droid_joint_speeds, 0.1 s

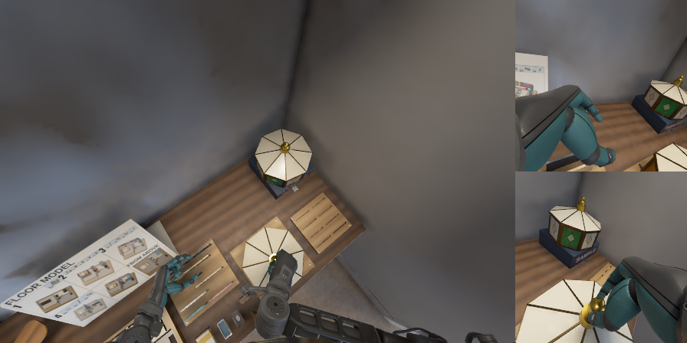R joints -19 24 -67 120 132 97 -67, 189 -67 967, 15 10 -98, 72 -70 4, 12, tips 17 26 125, 16 61 125, 6 45 63, -10 43 56. L joints -37 73 -48 124 98 42 1, 199 216 988, 27 -69 -67, -93 -36 0, 32, tips 15 -14 124, 15 -79 126, 6 -44 74, -10 -40 66. Torso joints 680. Base. Head -7 69. Camera 216 -7 1739, 36 -4 -93, -12 -99 0

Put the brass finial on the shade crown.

[-0.01, 0.01, 0.00, -0.02, 0.01, -0.05, 0.05, 1.00, 0.000, 0.000, 0.000, 0.000, 0.000, 0.000, 0.000, 0.000, 0.000, 0.000, 0.000, 0.000, 0.00, 0.00, 0.00, 0.00, 0.00, 0.00, 0.00, 0.66, 0.000, 0.000, 0.000, 0.000, 0.000, 0.000, 0.000, 0.000, 0.000, 0.000, 0.000, 0.000, 0.000, 0.000, 0.000, 0.00, 0.00, 0.00]
